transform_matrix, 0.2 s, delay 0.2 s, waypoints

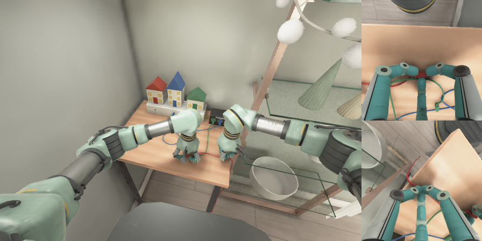R 533 -92 16, 0 -1 -100, -14 99 -1, 0, tips 0 -8 146, 5 2 147, -6 2 147. L 504 71 4, 3 0 -100, -48 88 -1, 18, tips 0 18 132, 14 -8 132, -15 -9 132. Base. Head 12 43. Camera 107 17 611, 71 15 -69, 21 -98 0
right matrix: -0.990 -0.138 0.001 0.533 -0.138 0.990 -0.012 -0.092 0.001 -0.012 -1.000 0.016; gripper: 0.000; thumb: 0.000 -0.008 0.146; index: 0.005 0.002 0.147; middle: -0.006 0.002 0.147
left matrix: -0.875 -0.483 0.030 0.504 -0.483 0.876 0.000 0.071 -0.027 -0.015 -1.000 0.004; gripper: 0.018; thumb: 0.000 0.018 0.132; index: 0.014 -0.008 0.132; middle: -0.015 -0.009 0.132
base: 0.000 0.000 0.000
head: 0.211 0.752

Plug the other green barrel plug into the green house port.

right matrix: -0.990 -0.139 -0.001 0.533 -0.139 0.990 -0.010 -0.091 0.002 -0.010 -1.000 0.014; gripper: 0.002; thumb: 0.000 0.004 0.140; index: -0.011 -0.007 0.137; middle: 0.010 -0.006 0.137
left matrix: -0.881 -0.472 0.032 0.505 -0.472 0.882 0.002 0.072 -0.029 -0.014 -0.999 0.018; gripper: 0.022; thumb: 0.000 0.018 0.133; index: 0.015 -0.009 0.133; middle: -0.016 -0.009 0.132
base: 0.000 0.000 -0.001
